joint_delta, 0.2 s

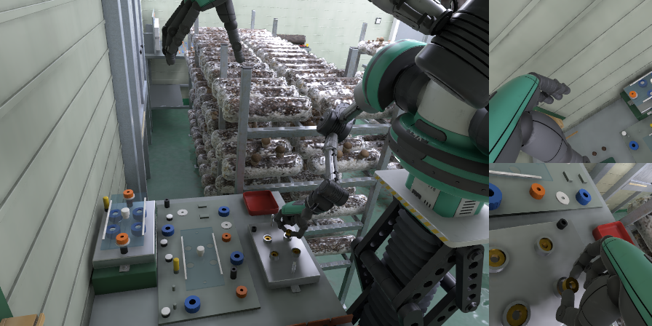R joints 7 47 -64 124 -6 -102 119, 257 -193 47, -1 1 -100, 61 -79 -1, 7, tips 18 31 106, 18 62 108, 7 45 63, -10 42 56, -22 42 51. L joints 119 5 -82 61 -101 93 -125, 533 -51 604, 0 0 -100, -100 0 0, 96, tips 15 12 123, 21 -106 124, 4 -106 125, -13 -107 122, -28 -104 102. Torso joints 448. Base. Camera 604 525 720, -22 -85 -48, -97 22 6

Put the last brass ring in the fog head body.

R498498499491497508502493t500505497i501493497m500500500r500500500l501500501 B500500500
